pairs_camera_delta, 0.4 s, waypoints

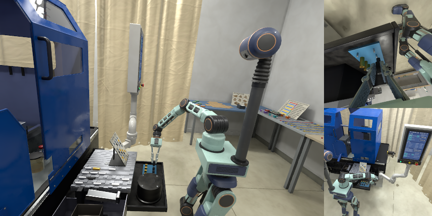R -63 428 1298, -9 87 -48, 99 12 4, 16. Base. Camera 1514, 9 -96 -26

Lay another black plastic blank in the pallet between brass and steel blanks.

position x=-4 y=-42 z=-33 rotation rx=+9.7 ry=-10.4 rz=+5.8 grip=-16 | base forward=+0 left=+0 turn_left=+0.0
